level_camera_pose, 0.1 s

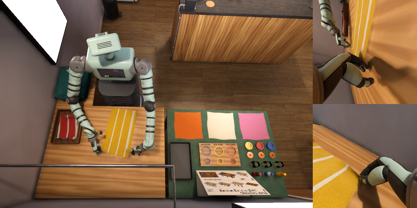R -401 1475 159, 36 90 -24, -5 -24 -97, 0, tips 13 38 102, 16 46 105, 4 43 103. L -99 1472 131, -7 84 -54, 98 -6 -21, 28, tips 12 -19 105, 18 -60 105, 4 -60 105. Base. Camera 1495, 4 93 37, 100 -4 0
R400869290536590476495476403000t500500500i500500500m500500500 L475868283493584446598494479028t500500500i500500500m500500500 B500500500

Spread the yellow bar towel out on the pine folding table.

Rt502513494i500489495m500499500 L477867283496585447598494482023t501495499i500503500m500501500
